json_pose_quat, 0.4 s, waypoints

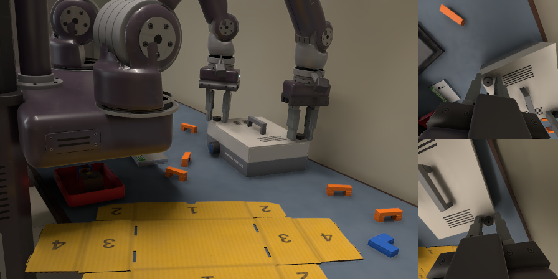R 486 -113 86, 0 1 -100, 97 -24 0, 32. L 380 84 87, 0 0 -100, 74 -68 0, 31. Base. Camera -164 -791 360, 49 82 -31, 87 -50 6
{"right": {"position": [0.486, -0.113, 0.086], "rotation": [0.004, -0.789, -0.615, -0.002], "gripper": 0.032}, "left": {"position": [0.380, 0.084, 0.087], "rotation": [0.001, -0.916, -0.402, 0.000], "gripper": 0.031}, "base": [0.000, 0.000, 0.000]}

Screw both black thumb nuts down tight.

{"right": {"position": [0.487, -0.112, 0.086], "rotation": [0.003, -0.437, -0.899, 0.000]}, "left": {"position": [0.380, 0.083, 0.086], "rotation": [0.000, -0.642, -0.766, -0.003]}}
